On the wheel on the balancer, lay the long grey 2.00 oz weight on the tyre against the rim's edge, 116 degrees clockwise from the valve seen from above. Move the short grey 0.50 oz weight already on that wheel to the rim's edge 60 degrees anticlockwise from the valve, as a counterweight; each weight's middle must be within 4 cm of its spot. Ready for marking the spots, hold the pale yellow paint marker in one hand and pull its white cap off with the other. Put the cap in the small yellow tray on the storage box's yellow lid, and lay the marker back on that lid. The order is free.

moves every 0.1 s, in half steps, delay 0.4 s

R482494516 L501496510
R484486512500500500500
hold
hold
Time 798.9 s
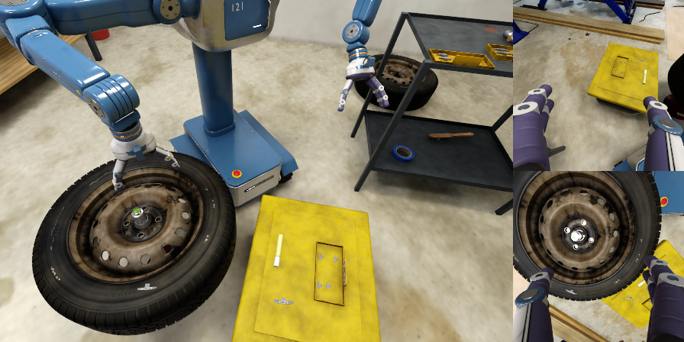C550 R430631356497600504582500557126t500425646i512574647m488574647e369558407 L589627432512565425401505487126t500575645i512426647m488426647e592519520

hold
L501494510
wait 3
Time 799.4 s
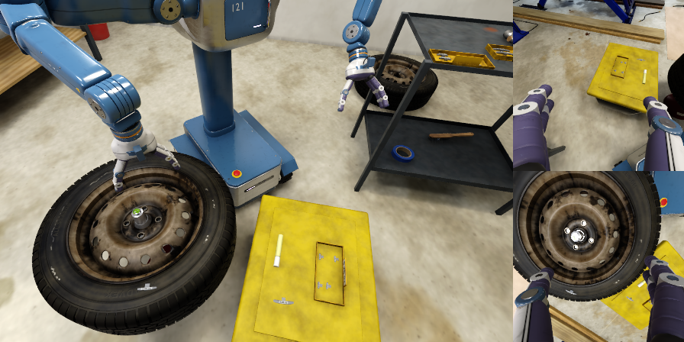C550 R430630355497600504582500557126t500425646i512574647m488574647e370550406 L589627432513565425401505487126t500575645i512426647m488426647e592519520

R480494515
R480496513500504498500
R480498511501508496500t500505500i500494500m500494500
R479500503501516494500t500512500i500488500m500488500
R480502497501522492500i500489500m500489500
R481502491500528488500t500510499i500490499m500490499
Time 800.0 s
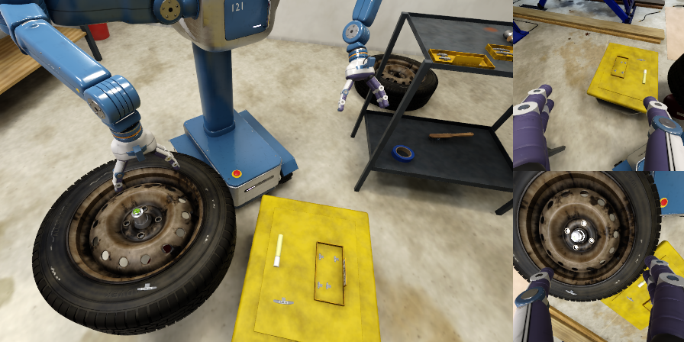C550 R430630355497600504582500557126t500425646i512574647m488574647e371550406 L589627432513565425401505487126t500575645i512426647m488426647e592519520

R482504487500534488500t500507500i500489500m500489500
R480506485502536488500t500506500i500489500m500489500
R482506483500536488500t500506500i500488500m500488500
R486504484500534488500t500506499i500489498m500489498
R486504486500534488500t500507500i500489494m500489494
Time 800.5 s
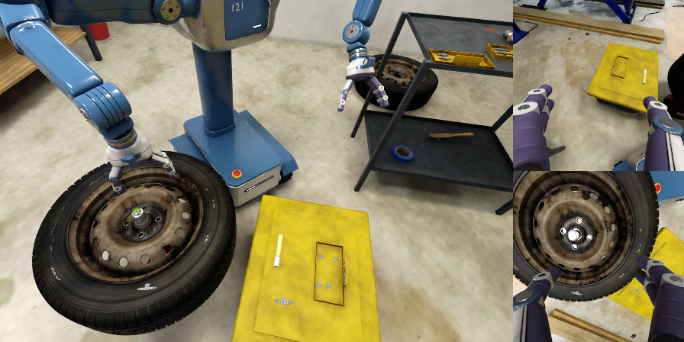C550 R430632351504600505590494542107t500437646i512561647m488561647e371550406 L589627432512565425401504487126t500575645i512426647m488426647e592519520

R486504484500536488500t500508500i500488488m500488488
R488504482499536490500t500509499i500487486m500487486
R488506482501536492500t500509495i500489489m500489489
R488506482501536492500t500509492i500489494m500489494
R491506481499536492500t500510489i500492498m500492498
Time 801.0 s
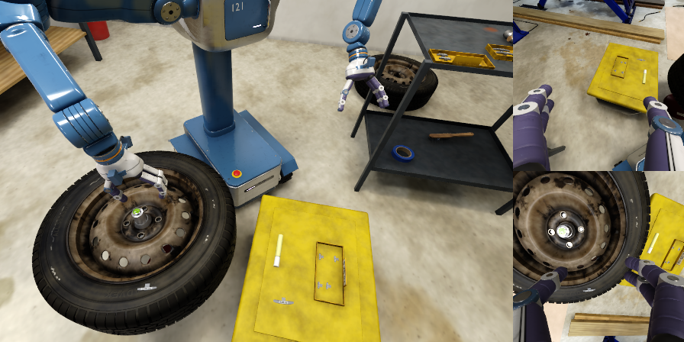C550 R430635342516599502598484510080t500447645i512544645m488544645e373547404 L589627432513565425401505487126t500575645i512426647m488426647e592519520

R491504481499538494500t500512488
R491506479501538494500t500510491
R491506479501536496500t500508495
R493506479502536498500t500506499
R493506479502538500500t500499502
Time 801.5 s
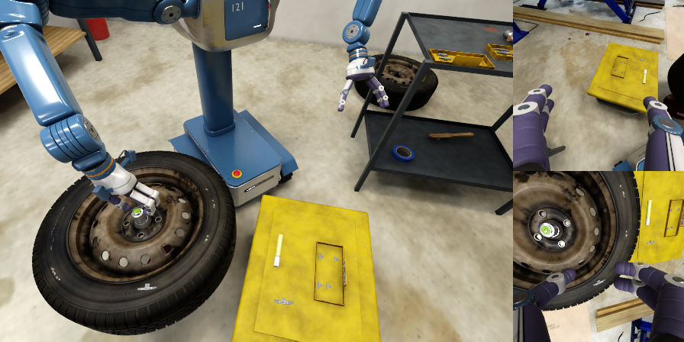C550 R430638333524597495594476477048t500461638i512526631m488526631e379542400 L589627432513565425401505487126t500575645i512426647m488426647e592519520

R493508477502538502500t500503500
R493508477502536502500
R495508475504536503500t500504499
R495510475503536505500
R495510475503538505500
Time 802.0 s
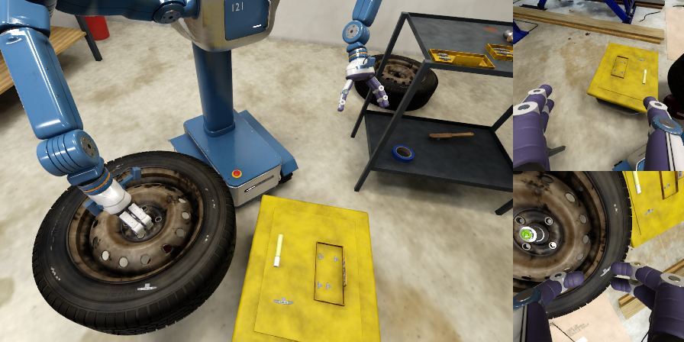C550 R429642323523597488579474445033t500473630i512523630m488523630e389538394 L589627432513565425401505487126t500575645i512426647m488426647e592519520

R495510475501536504500
R498512473501538506500
R497512475503536506500
R497512475503536505500
R498514473501536504500
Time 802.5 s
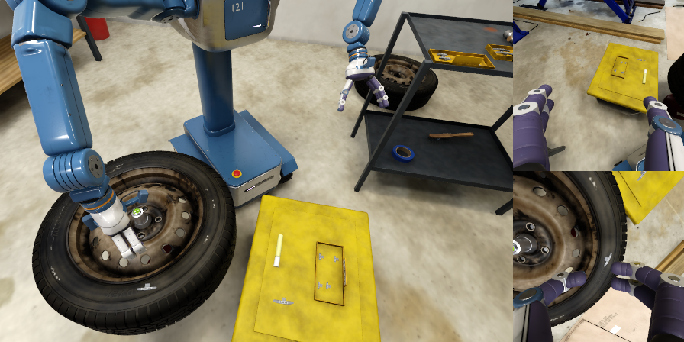C550 R429647313515598485553479418031t500476629i512523630m488523630e406538386 L589627432513565425401505487126t500575645i512426647m488426647e592519520

R499512478499534504500
R500508484500528502500
R497504492500520502500
R496502499500510502500
R495498503
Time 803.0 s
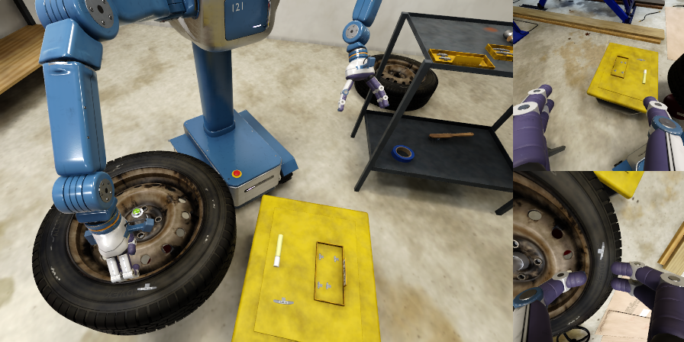C550 R429652304505599484523483404030t500476629i512523630m488523630e419546381 L589627432513565425401505487126t500575645i512426647m488426647e592519520

R495494505500502500500
hold
hold
hold
hold
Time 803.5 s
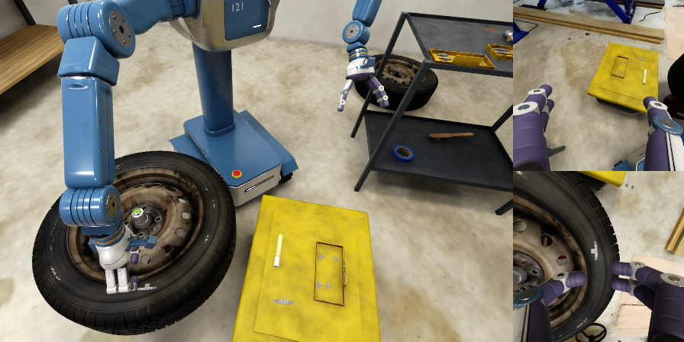C550 R430654301502599484511484402030t500476629i512523630m488523630e423550380 L589627432513565425401505487126t500575645i512426647m488426647e592519520

hold
R493494509
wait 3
R495498507 L501500510
R495512507e525550495 L501512510e494514467
R495530507e523566495 L501528510e494532469
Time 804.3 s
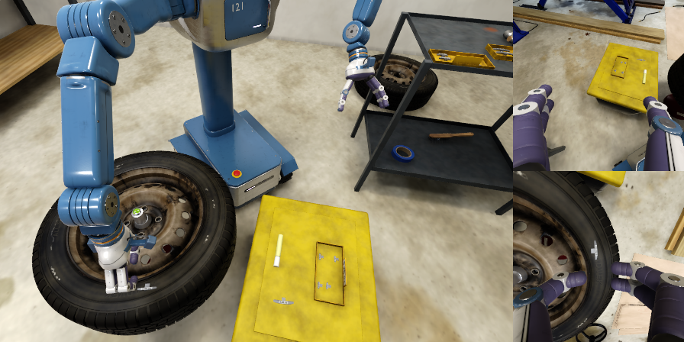C550 R430653301502599484511484402030t500476629i512523630m488523630e422550380 L589627432513565425401505487126t500575645i512426647m488426647e592519520

R495540507e525576495 L501540510e493540465
R497538508e525576493 L501540510e493538461
R497534508e525572495 L501534510e493534467
R495520507e523560495 L501520508e492526473
hold
hold
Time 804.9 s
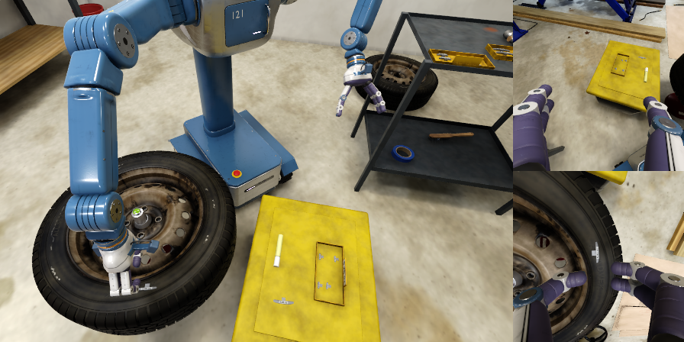C550 R430661301502599484511484402030t500476629i512523630m488523630e423559380 L589635432513565425401504487126t500575645i512426647m488426647e592528519

hold
R495498507
L503496510
R497500508
R497506508
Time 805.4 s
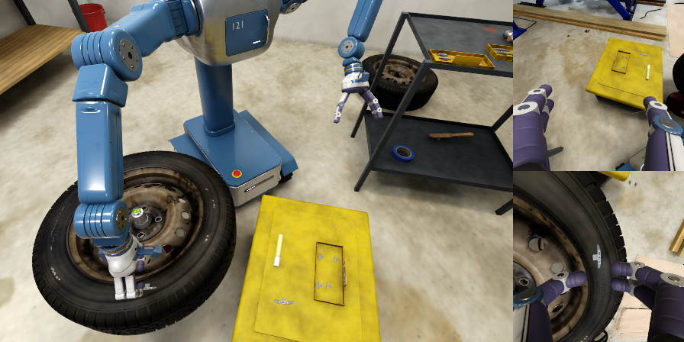C550 R430665301502599484511484402030t500476629i512523630m488523630e422562380 L589639432512565425401505487126t500575645i512426647m488426647e592532519

R497516506
R499532504499502504500
R501542504
R501540504500500502500
R499532506
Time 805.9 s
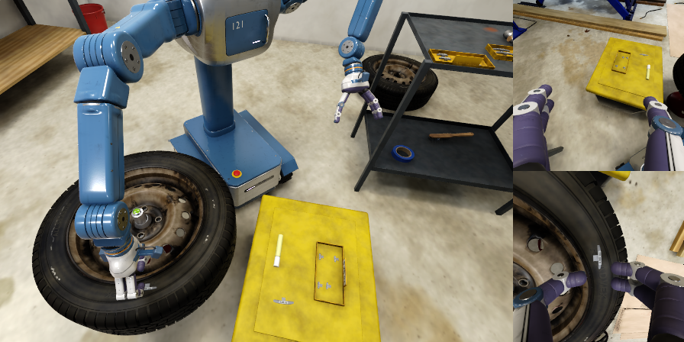C550 R430667301502599484511484402030t500476629i512523630m488523630e423563380 L589639432513565425401505487126t500575645i512426647m488426647e592532520

R497522508
R497514510t500504500i500495500m500495500
R497508510
R497506510i500495500m500495500
Rt500502500i500495500m500495500
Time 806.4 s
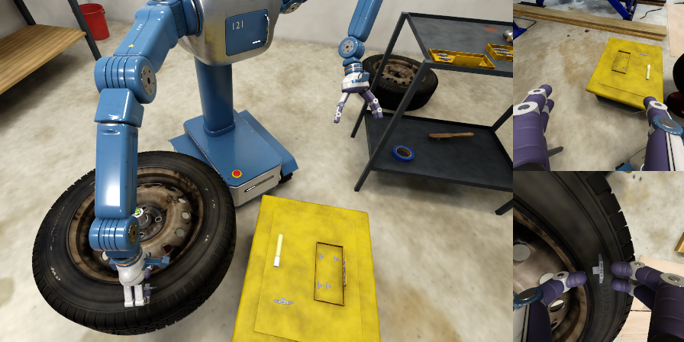C550 R431678300500599485511485402030t500476629i512523630m488523630e428575379 L589639432513565425401505487126t500575645i512426647m488426647e592532520

Rt500502500i500495500m500495500
Rt500503500i500495500m500495500
Rt500503500i500495500m500495500
R494496511t500504500i500495500m500495500
Ri500495500m500495500
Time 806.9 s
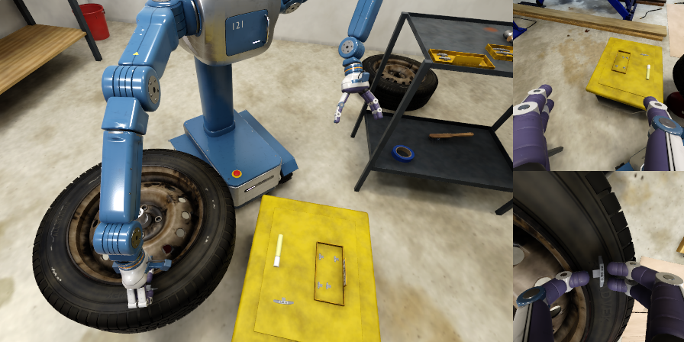C550 R431681299500599485511485402021t500480629i512518630m488518630e429579379 L589639432513565425401505487126t500575645i512426647m488426647e592532520

R495498509t500504501i500495500m500495500
Rt500499500i500499500m500499500
Rt500502498i500498498m500498498
R496494512t500504497i500497497m500497497
R496490512t500505497i500496497m500496497
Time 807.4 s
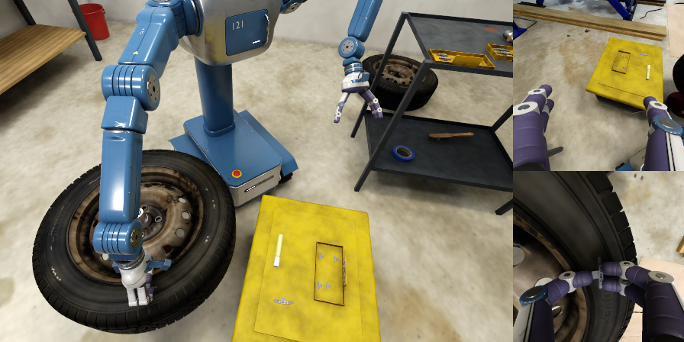C550 R431681299501599485511485402010t500484629i512511631m488511631e429579379 L589639432513565425401505487126t500575645i512426647m488426647e592532520

R496484512
R497476510t500506498i500495498m500495498
R497466510
R495458509
R495456509
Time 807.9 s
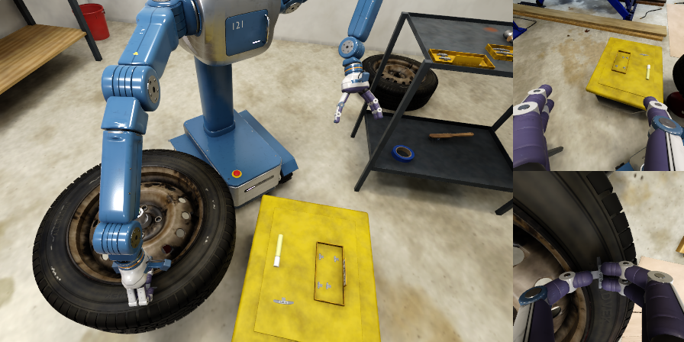C550 R431681299501599485511485402010t500484629i512511631m488511631e429578379 L589639432513565425401505487126t500575645i512426647m488426647e592532520

R495464509
R495476509
R495486507
hold
hold
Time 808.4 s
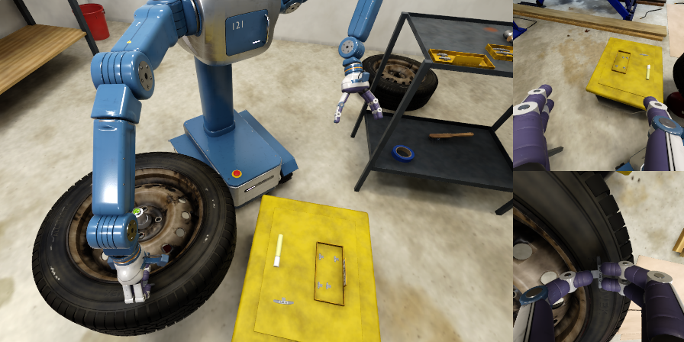C550 R431673300501599484511484402009t500484630i512511631m488511631e426569379 L589639432513565425401505487126t500575645i512426647m488426647e592532520

hold
hold
hold
hold
R497492510 L501492510
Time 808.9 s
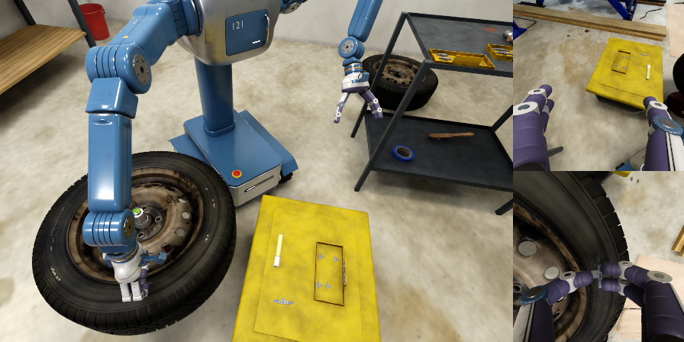C550 R431671299501599485511485402009t500484630i512511631m488511631e426568379 L589639432513565425401505487126t500575645i512426647m488426647e592532520

R497480510e521522497 L501480510e495480465
R495462507e521506497 L501464510e495464463
R495450507t500507496e521496497 L500452512e494454469
R495448509e520492499 L500448512e494452473
R495452509e521496497 L503452510e494452467
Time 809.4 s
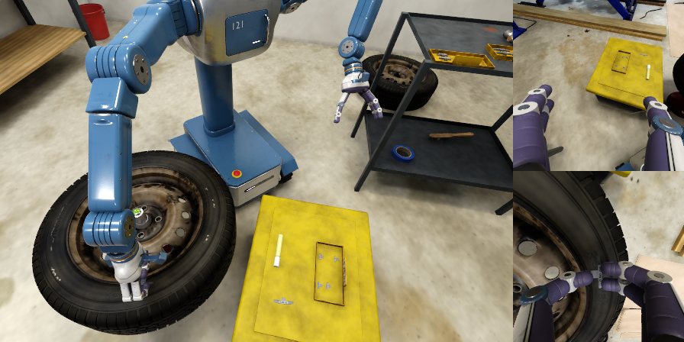C550 R431670300500599485511485402009t500484630i512511631m488511631e426567379 L589639432513565425401504487126t500575645i512426647m488426647e592530520

R495466509e523510497 L503466510e496464459
hold
L501494510
hold
hold
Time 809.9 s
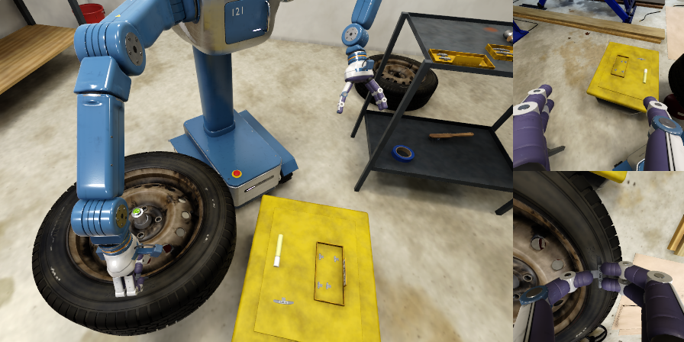C550 R431660300501599485511485402009t500484630i512511631m488511631e426557379 L589628432513565425401504487126t500575645i512426647m488426647e592521520

R495492509
R497494510
R498498514498502498500
R501502520497502492500
R506506529494504485500
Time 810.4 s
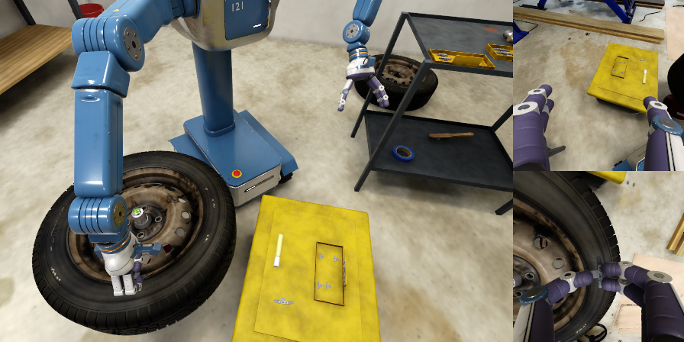C550 R431658299501599485511485402009t500484630i512511631m488511631e426555379 L589627432513565425401505487126t500575645i512426647m488426647e592519520

R510512544491508479500
R520514559485512474500
R527514570484514471500
R526508574485514476500
R524500574487514480500
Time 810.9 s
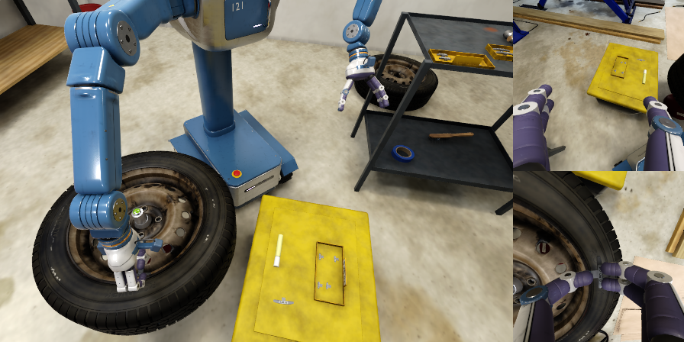C550 R433660302507598483509482402009t500484630i512511631m488511631e423552380 L589627432512565425401505487126t500575645i512426647m488426647e592519520

R523496580486516484500
R519494598491520495500
R515490611496522499500
R507488612501522504500
R499490609507520509500
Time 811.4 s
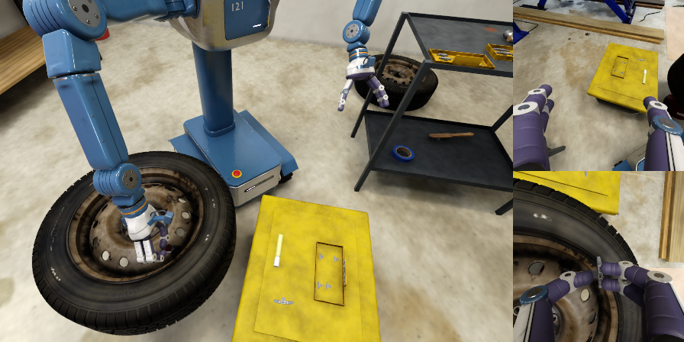C550 R442664320527590465489467406009t500484630i512511631m488511631e406543385 L589626432513565425401505487126t500575645i512426647m488426647e592519520

R491492608511518512500
R483494607512518512500
R478496604514518514500
R473498605518516515500
R470502603520514513500
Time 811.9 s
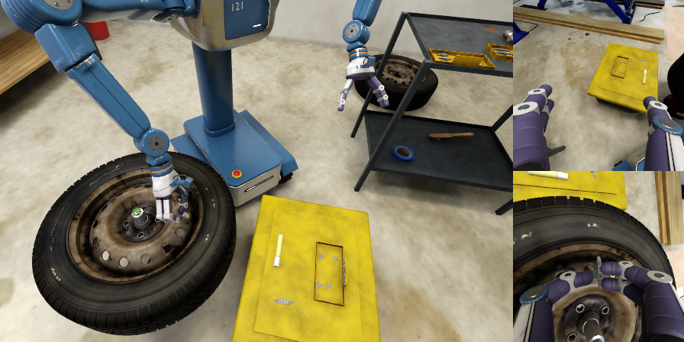C550 R446665347518590461473466410009t500484630i512511631m488511631e397541389 L589626432513565425401505487126t500575645i512426647m488426647e592519520

R464506602520514513500
R458514601521514511500
R457520591521512509500
R459528579517510508500
R463534562513508506500
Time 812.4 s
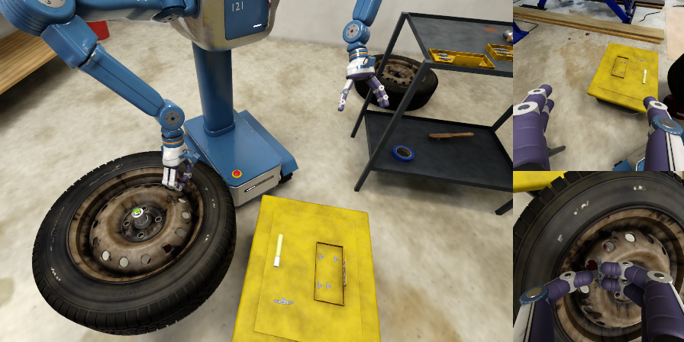C550 R441665378500597474462476411009t500484630i512511631m488511631e393543390 L589627432512565425401504487126t500575645i512426647m488426647e592519520

R474536539510506503500
R485534520506504501500
R494528511504500499500
R497520506
R495510503
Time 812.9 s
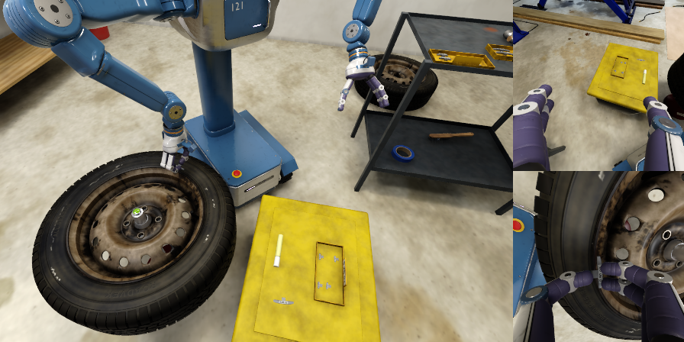C550 R433673398491599488455486412009t500484630i512511631m488511631e396548388 L589626432513565425401505487126t500575645i512426647m488426647e592519520

R495502503
hold
R496498501
hold
hold
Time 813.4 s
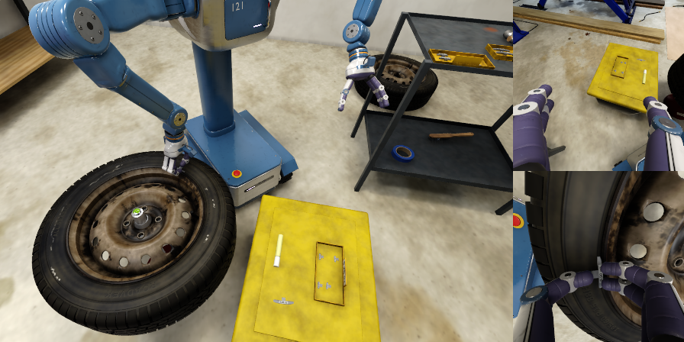C550 R432680401491599492454489412009t500485630i512511631m488511631e409550382 L589626432513565425401505487126t500575645i512426647m488426647e592519520

Rt500504498i500497499m500497499
R494496501t500501500i500499500m500499500
Rt500498500i500502500m500502500
Rt500495500i500504500m500504500
Rt500490501i500511499m500511499
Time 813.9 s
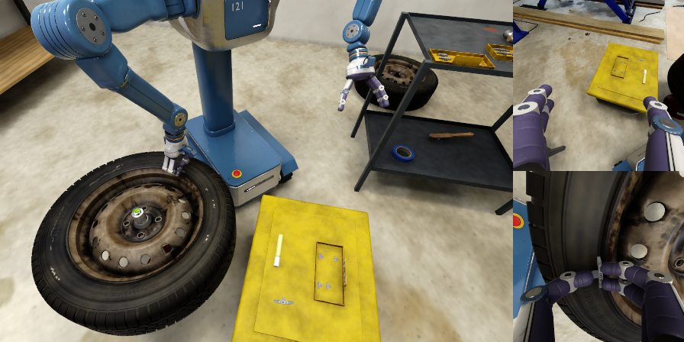C550 R432680401492599492454489412009t500485630i512511631m488511631e410550382 L589626432513565425401505487126t500575645i512426647m488426647e592519520

R495496503t500494500
R495494503
R494490501i500503500m500503500
R492484499
R492476499500500502500
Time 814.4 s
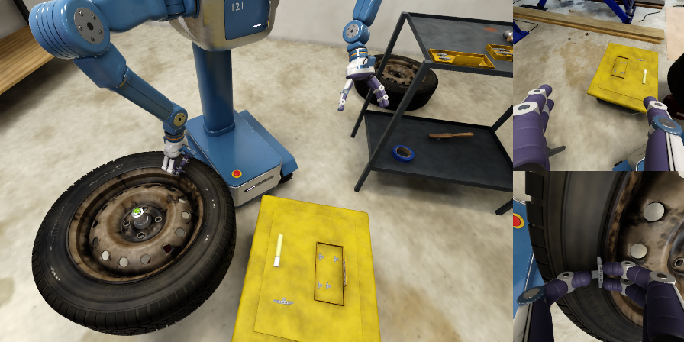C550 R432680401492599492454489412017t500480630i512515631m488515631e409550382 L589626432513565425401505487126t500575645i512426647m488426647e592519520

R490470503
R491470505
R492476503
R492482503
R492488503
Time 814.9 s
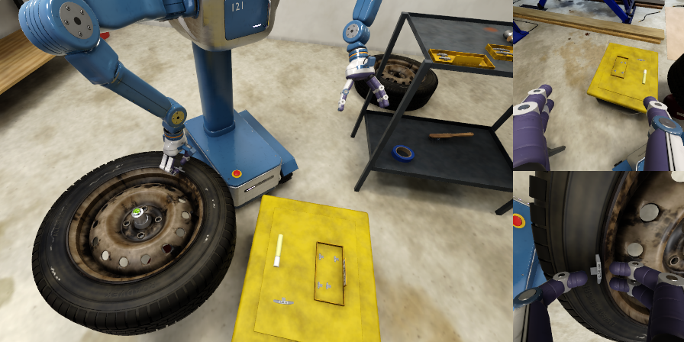C550 R432676401491599491454488412028t500477630i512522631m488522631e399549386 L589626432513565425401505487126t500575645i512426647m488426647e592519520

hold
hold
hold
hold
hold
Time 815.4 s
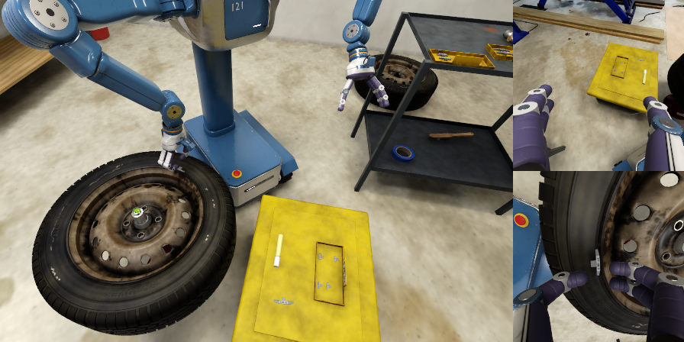C550 R432672402491599492454488412028t500477630i512522631m488522631e391549390 L589626432512565425401505487126t500575645i512426647m488426647e592519520

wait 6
R500492498500502498500 L509490511504496499500
R511486491499506496500t500496500i500505500m500505500 L516482512508492499500t500495500i500506500m500506500
R527478480493512491500 L523466509511488506500t500488500i500512500m500512500
R544470472492518487500i500504500m500504500 L529448506514484512500t500488500i500512500m500512500
R559462466492522485500t500498500 L530428500514480518500t500490500i500511500m500511500
R572458460490526483500 L527412492511476524500t500493500i500511500m500511500
R574460458491528481500 L521410481506476527500t500494500i500511500m500511500
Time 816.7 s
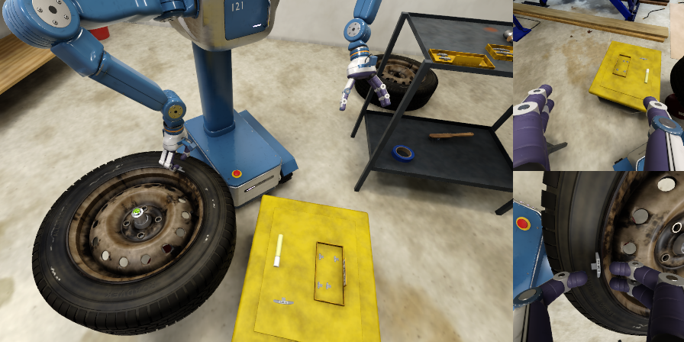C550 R434671400492599491452488413029t500477630i512522631m488522631e394547389 L591625432515568428401505485126t500574646i512427647m488427647e591517519

R574460458493528479500 L510400471505482537500t500495500i500511500m500511500
R573460458495526479500 L513402467508482531500t500494499i500511498m500511498
R574462458497526481500 L519414468509476523500t500493499i500511494m500511494
R574462458499526482500 L507436463505480521500t500492500i500512489m500512489
R577462456500528482500 L498450459500488518500t500491499i500513486m500513486
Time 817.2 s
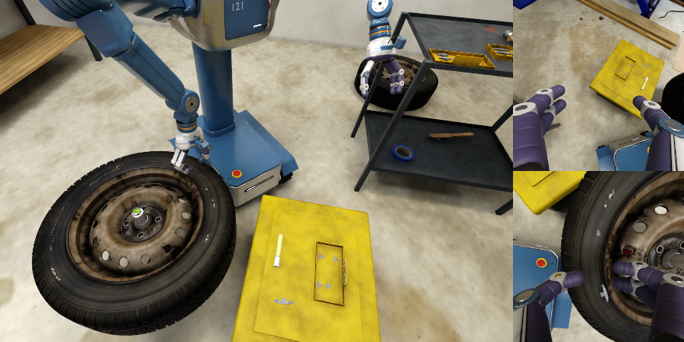C550 R452662390503599483432490427036t500473629i512526631m488526631e420530385 L597608427514578438407489466096t500559646i512446647m488446647e576500518

R574464458502528484500 L493460461496492514500t500491496i500511489m500511489
R576462458504528486500 L495460463494492513500t500491492i500509494m500509494
R580462461505528491500 L493460463496492514500t500491489i500503498m500503498
R584462461507530493500 L493462461496492514500t500488487i500503499m500503499
R576464460509528493500 L493466461496494512500t500489491
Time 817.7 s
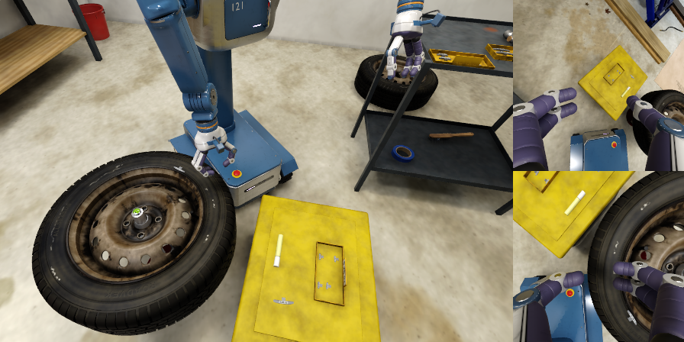C550 R474652378514597479415501447036t500473629i512526631m488526631e446515394 L599588415504583444418471450067t500548645i512465637m488465637e561491508

R572462460509528495500 L491466462496494512500t500492498i500503499m500503499
R568462459508530501500 L487458450494492515500t500506505i500501500m500501500
R573458458508532503500 L485444431493490519500t500503500
R575456454507534505500 L482442427495488520500t500500497
R569458455507534507500 L481450437498490518500t500496496
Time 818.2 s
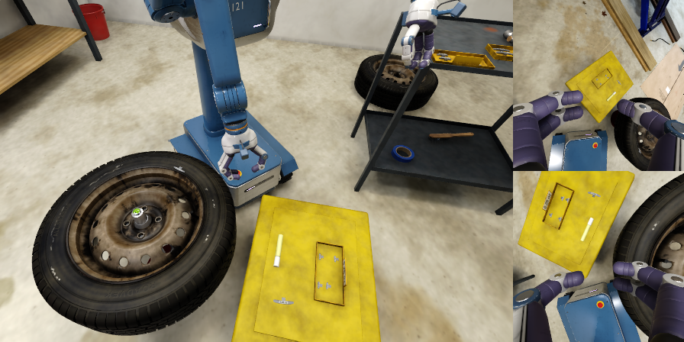C550 R498641365516597480404510474036t500473629i512526631m488526631e468510409 L597577402498581442427459445040t500530630i512473630m488473630e554490499

R560460462503532508500 L484462455496492514500
R548466472501528506500 L491478477497494510500t500497499
R535474483499522504500 L495486491t500498500
R519482491500514502500
R508490497500506502500
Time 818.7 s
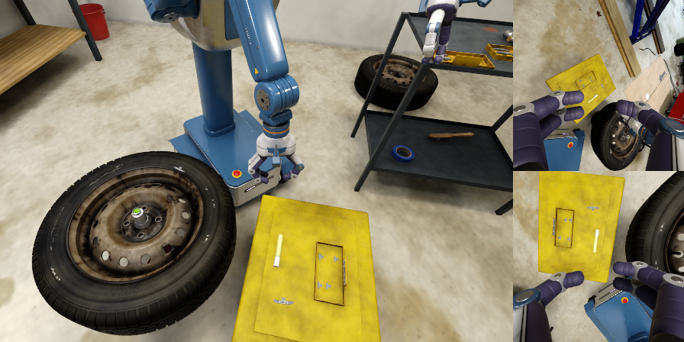C550 R516631353506598484400506502036t500473629i512526631m488526631e477514413 L593565386491579439439447440040t500531630i512474630m488474630e551493489

hold
R499498504
hold
hold
hold
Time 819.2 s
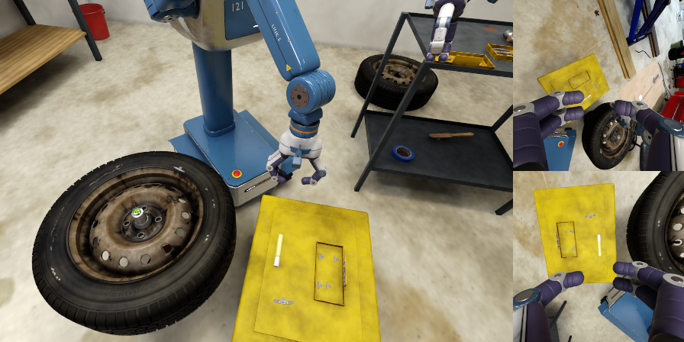C550 R524625348498599484402501520036t500473629i512526631m488526631e481519413 L592562382490578438443444440037t500528629i512474630m488474630e550494486

hold
L497496506
hold
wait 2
R497500504 L497502504
R497506504e505546477 L495506503e521538469
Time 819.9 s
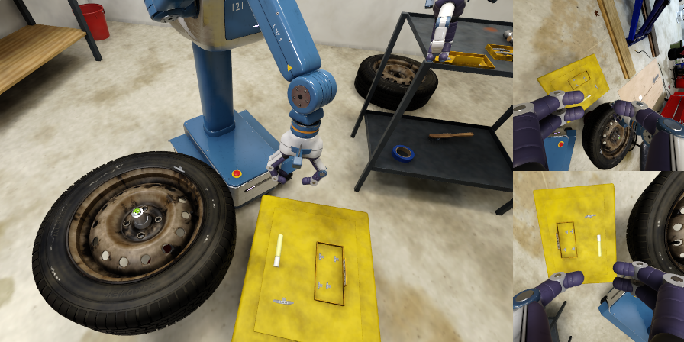C550 R524625348498599484402501519036t500473629i512526631m488526631e481519413 L592561382490578438443444440037t500528629i512474630m488474630e550494487

R499514504e505554477 L495514503e521546469
R499522504e507562479 L497522504e521554469
R499528504e505566478 L499528504e523560469
R497534504e505574478 L497534504e523566469
R497540504e505578477 L497540504e521570469
R497548504e507582477 L497548504e523572467
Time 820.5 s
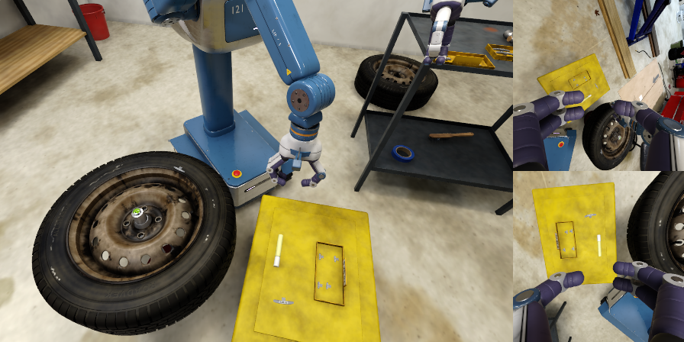C550 R524627348498599484402501519036t500473629i512526631m488526631e481521412 L592564382490578438443444440037t500528629i512474630m488474630e550496487

R499548504e508582475 L498548502e523572467
R500542502e507578477 L498544502e521568469
R497540504e505576478 L497540504e520568471
R497536504e505574480 L497536504e520568471
R499536504e505574480 L497538504e520568471
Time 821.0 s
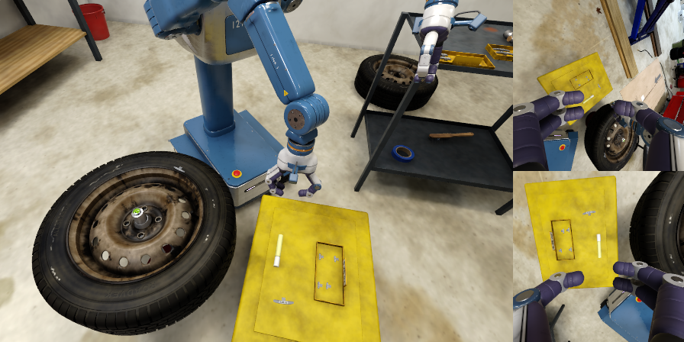C550 R524639348498599484402501519036t500473629i512526631m488526631e481532412 L592576382490578438443444440037t500528629i512474630m488474630e551507486

R499534504e505574480 L497536504e520566471
R497538504e505576480 L497538504e520568471
R497538504e505574480 L497538504e520568472
R499538504e505574478 L497540504e520566471
R499538504e507574479 L497538504e520566471
